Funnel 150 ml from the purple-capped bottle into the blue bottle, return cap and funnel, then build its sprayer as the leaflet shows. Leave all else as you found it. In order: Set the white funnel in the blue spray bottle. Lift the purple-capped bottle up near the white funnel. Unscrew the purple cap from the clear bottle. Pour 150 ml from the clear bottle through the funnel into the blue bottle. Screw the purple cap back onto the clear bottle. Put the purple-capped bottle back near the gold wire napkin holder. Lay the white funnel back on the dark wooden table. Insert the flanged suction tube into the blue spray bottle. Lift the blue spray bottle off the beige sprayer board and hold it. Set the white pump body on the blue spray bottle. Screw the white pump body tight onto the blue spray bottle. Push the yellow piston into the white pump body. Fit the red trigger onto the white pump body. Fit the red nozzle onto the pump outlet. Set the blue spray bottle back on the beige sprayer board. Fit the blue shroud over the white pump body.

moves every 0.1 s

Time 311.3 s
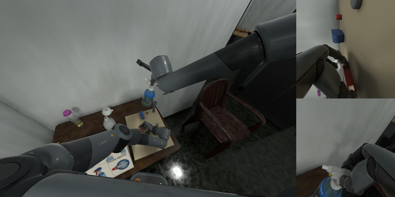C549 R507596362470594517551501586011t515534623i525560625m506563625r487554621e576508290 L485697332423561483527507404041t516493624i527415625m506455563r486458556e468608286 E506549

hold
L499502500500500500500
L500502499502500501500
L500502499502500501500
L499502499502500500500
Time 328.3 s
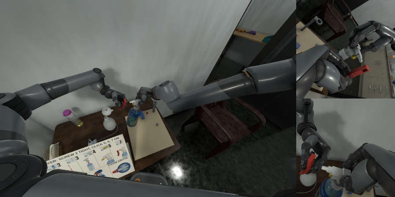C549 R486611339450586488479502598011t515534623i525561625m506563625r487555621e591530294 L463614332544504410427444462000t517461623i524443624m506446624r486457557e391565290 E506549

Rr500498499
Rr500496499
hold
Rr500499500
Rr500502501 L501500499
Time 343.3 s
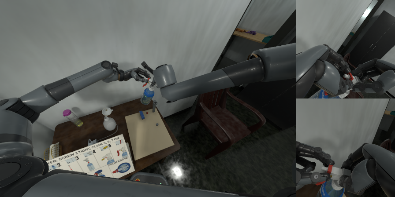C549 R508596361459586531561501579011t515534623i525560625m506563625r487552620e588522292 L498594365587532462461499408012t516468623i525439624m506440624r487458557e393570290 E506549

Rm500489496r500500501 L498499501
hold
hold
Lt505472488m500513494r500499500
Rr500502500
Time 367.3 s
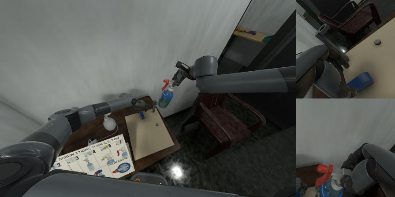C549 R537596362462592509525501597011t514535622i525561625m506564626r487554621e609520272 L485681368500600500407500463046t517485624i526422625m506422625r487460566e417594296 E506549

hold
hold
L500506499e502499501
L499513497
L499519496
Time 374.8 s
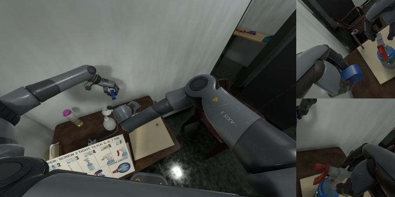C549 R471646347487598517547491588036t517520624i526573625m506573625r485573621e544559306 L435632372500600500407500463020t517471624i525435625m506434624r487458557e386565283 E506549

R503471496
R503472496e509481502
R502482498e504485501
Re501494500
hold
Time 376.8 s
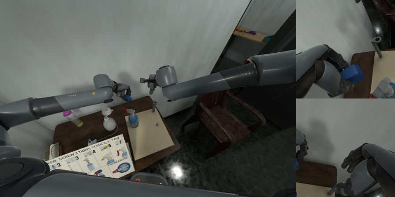C549 R503604358481598508497491600036t517520624i526573625m506573625r485573621e590527294 L463629360501600500454501411020t517471624i525435625m506434624r487458557e384565279 E506549

L513513480500482499500e503521497
L513515481500482499500e504522498
R501500500 L512515482500482500500e506524499
L510513484500486500500e506521499
L507510487500490500500e504514499
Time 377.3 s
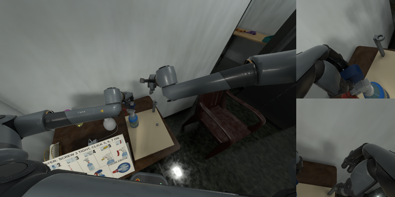C549 R503604358481598508497491600036t517520624i526573625m506573625r485573621e590527294 L469636350502600501482501402020t517471624i525435625m506434624r487458557e386576278 E506549

L503506493500495500500
hold
L500500500500500500500
hold
hold
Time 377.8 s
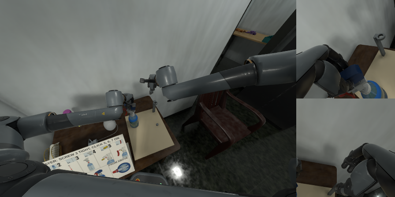C549 R503604358481598508497491600036t517520624i526573625m506573625r485573621e590527294 L469637349502600501485501401020t517471624i525435625m506434624r487458557e387578278 E506549

L500503498500501500500
L500506496499502499500
L500508496499502499500
L500507498
hold
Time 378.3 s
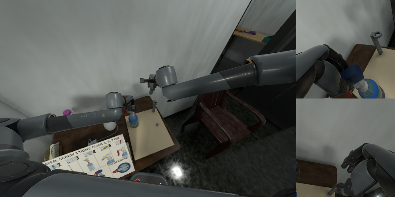C549 R503604358481598508497491600036t517520624i526573625m506573625r485573621e590527294 L469640348503600500483501401020t517471624i525435625m506434624r487458557e387579277 E506549

L501502500
hold
L500500500
hold
L500501499
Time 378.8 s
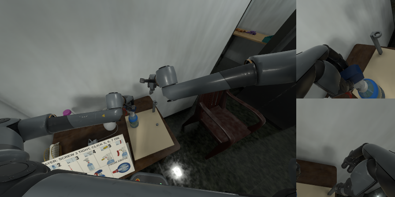C549 R503604358481598508497491600036t517520624i526573625m506573625r485573621e590527294 L470640348503600500483501401020t517471624i525435625m506434624r487458557e387579277 E506549

L501503499501500500500t506470488i498519493r500499500
L501506499
L500507500
L500508500
L500508500
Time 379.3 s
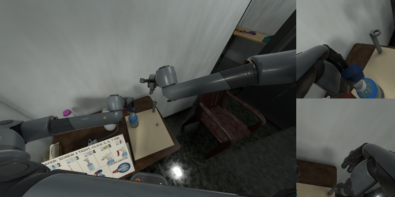C549 R503604358481598508497491600036t517520624i526573625m506573625r485573621e590527294 L470644348503600501483501401019t519471624i525435625m506435624r486457557e387581276 E506549

L500507500
L500504500t503470488m500513494
L500502500
hold
hold
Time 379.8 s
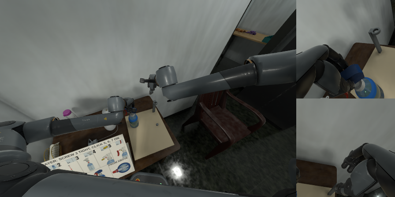C549 R503604358481598508497491600036t517520624i526573625m506573625r485573621e590527294 L470646348503600501483501401019t518471624i525435625m506435624r486457557e387582276 E506549

hold
L500501500
L499504500
L499506500
L499507500
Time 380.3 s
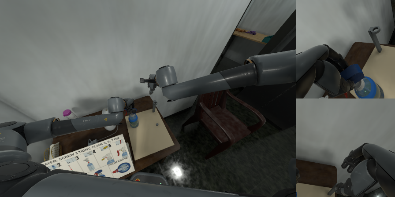C549 R503604358481598508497491600036t517520624i526573625m506573625r485573621e590527294 L469647348503600501483501401019t518471624i525435625m506435624r486457557e388583276 E506549

L499508500
L500507499
L500507499
L500510500t502470488
L500511500
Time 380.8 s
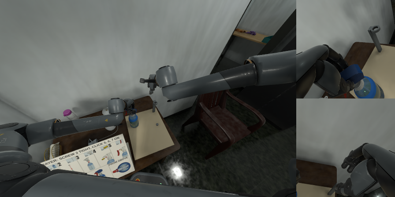C549 R503604358481598509497491600036t517520624i526573625m506573625r485573621e590527294 L469649349503600502483502401019t517472624i525436625m506436624r486457557e388584276 E506549

L499511499
L499511499
Lt503468487i499517494
hold
hold
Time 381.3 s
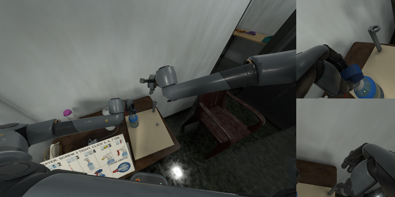C549 R503604358481598508497491600036t517520624i526573625m506573625r485573621e590527295 L469649349503600502483502401019t517471623i525435625m506435624r486457557e388584276 E506549

hold
hold
hold
hold
hold
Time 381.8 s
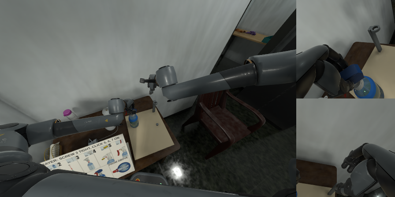C549 R503604358481598509497491600036t517520624i526573625m506573625r485573621e590527294 L469649349503600502483502401019t517471623i525435625m506435624r486457557e388584276 E506549

hold
hold
hold
L499506500
L499501500
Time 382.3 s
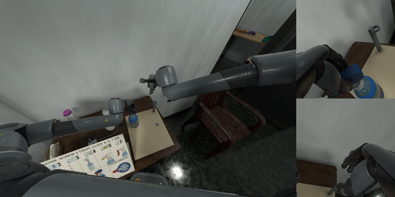C549 R503604358481598508497491600036t517520624i526573625m506573625r485573621e590527294 L469649348503600501483502401019t517471623i525435625m506435624r486457557e388584276 E506549

L500497500
L500493500
hold
L500495499
hold
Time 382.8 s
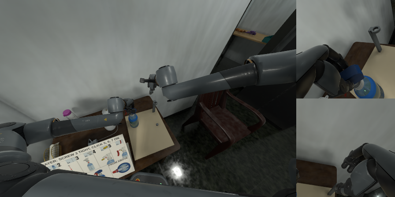C549 R503604358481598508497491600036t517520624i526573625m506573625r485573621e590527294 L469647348503600501483501401020t517471623i525435625m506435624r486457557e388583275 E506549

R500500500
hold
hold
hold
hold
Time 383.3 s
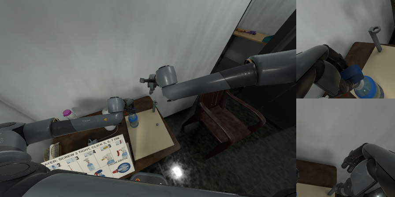C549 R503604358481598508497491600036t517520624i526573625m506573625r485573621e590527293 L469647348503600501483501401020t517471623i525435625m506435624r486457557e387583275 E506549

hold
hold
hold
hold
hold
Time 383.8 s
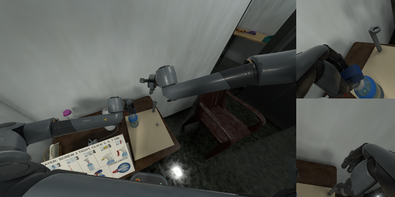C549 R503604358481598508497491600036t517520624i526573625m506573625r485573621e590527293 L469647348503600501483501401020t517471623i525435625m506435624r486457557e387583275 E506549

hold
hold
hold
hold
Lt505469488
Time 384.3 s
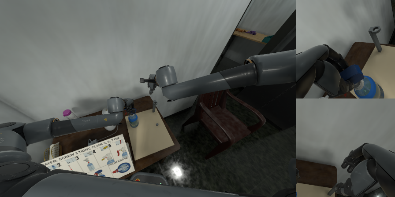C549 R503604358481598508497491600036t517520624i526573625m506573625r485573621e590527294 L469647348503600501483501401020t517471623i525435625m506435624r486457557e387583275 E506549

hold
hold
hold
hold
hold
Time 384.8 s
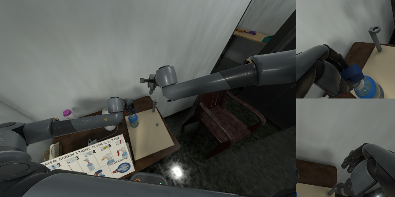C549 R503604358481598508497491600036t517520624i526573625m506573625r485573621e590527294 L469647348503600501483501401020t517471623i525435625m506435624r486457557e387583275 E506549

hold
hold
L500502500
L500504500
L501505500
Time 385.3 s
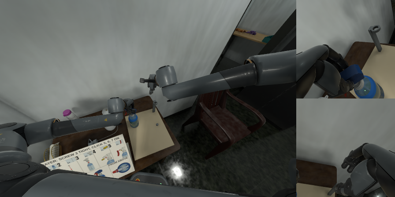C549 R503604358481598508497491600036t517520624i526573625m506573625r485573621e590527294 L469648348503600501483501401020t517471623i525435625m506435624r486457557e388584275 E506549

L501504499
hold
hold
hold
Lt503473490i499514495m500512495
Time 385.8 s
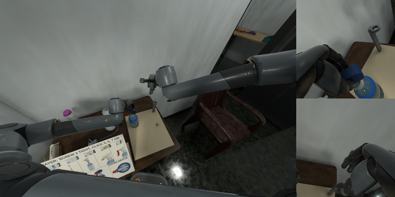C549 R503604358481598508497491600036t517520624i526573625m506573625r485573621e590527294 L469649348503600501483502401020t517471623i525435625m506435624r486457557e388584275 E506549

Lt501488497i499506498m500505498
Lt500501500i500499500m500499500
Li500499500
Lt500502500i500499500m500499500
Lt500502500i500498500m500498500
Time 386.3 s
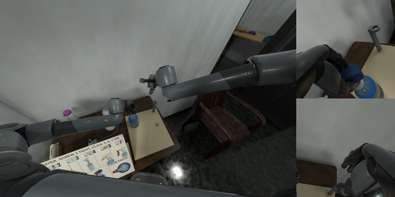C549 R503604358481598508497491600036t517520624i526573625m506573625r485573621e590527294 L469649348503600501483501401024t517474623i525433625m506433624r486457557e388584275 E506549

Lt500505500i500496500m500496500
Lt500510500i501490500m500489500r500501504
L500500500t500512500i501488500m500487500r500503506
Li501491500m500491500r500503507
Lm500497500r500501505
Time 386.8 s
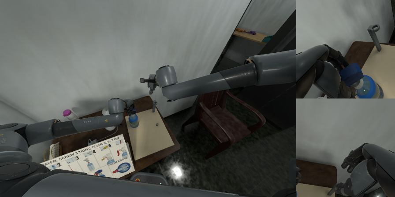C549 R503604358481598508497491600036t517520624i526573625m506573625r485573621e590527294 L469649348503600501483501401049t517486624i527420625m506420624r487460563e388584275 E506549

Lr500500504
hold
L500495500r500500502
L500489500e498492503
L500481500e496487504
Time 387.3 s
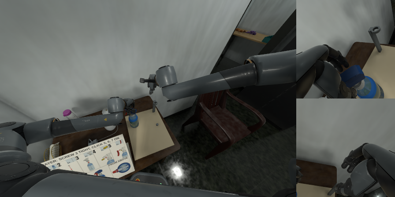C549 R503604358481598508497491600036t517520624i526573625m506573625r485573621e590527294 L469646348503600501483501401050t517487623i527420625m506420624r487460567e388583276 E506549

L500474499
L499471490
L498471481
L498478477
L498485478
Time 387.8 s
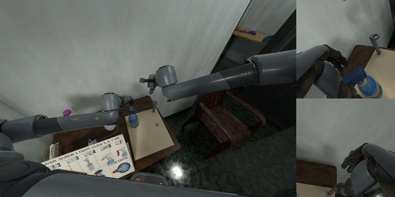C549 R503604358481598508497491600036t517520624i526573625m506573625r485573621e590527294 L469632340503600501483502401050t517487623i527420625m506420624r487460567e383574273 E506549

L499493486
hold
hold
L500500501
hold
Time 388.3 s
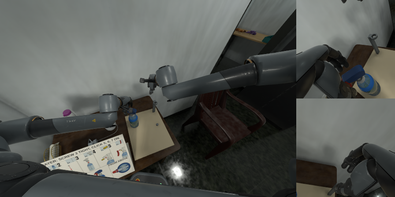C549 R503604358481598508497491600036t517520624i526573625m506573625r485573621e590527293 L468631338503600501483501401050t517487623i527420625m506420624r487460567e382573272 E506549

L496495504498500501500
L492490510495501501500
L486484519491501502500
L481480527488500502500
L477480532485500503500
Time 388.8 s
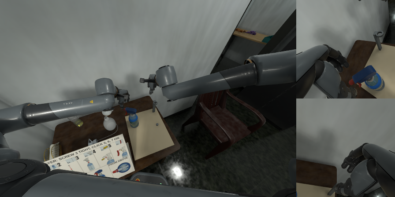C549 R503604358481598508497491600036t517520624i526573625m506573625r485573621e590527294 L461624347500599486483486402050t517487623i527420625m506420624r487460567e382566276 E506549

L476483533484500503500
L480486529486500502500
L485490521489500501500
L491494511494500501500
hold
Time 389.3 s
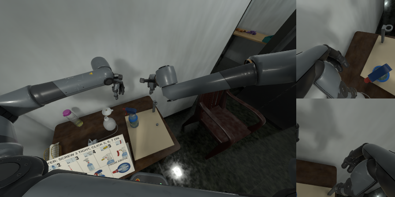C549 R503604358481598508497491600036t517520624i526573625m506573625r485573621e590527293 L452619357497594467483467407050t517487623i527420625m506420624r487460567e387562284 E506549

hold
L500500499
hold
hold
hold
